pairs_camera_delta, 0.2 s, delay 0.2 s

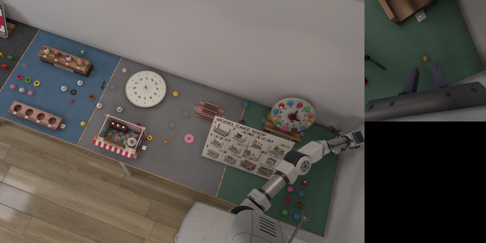R 766 134 1673, -18 25 95, 60 -74 30, 32. Base. Camera 1643, 3 -35 -94

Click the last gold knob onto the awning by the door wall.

position x=-5 y=-10 z=+3 rotation rx=+0.4 ry=-0.1 rz=-1.5 | base forward=+0 left=+0 turn_left=+0.0
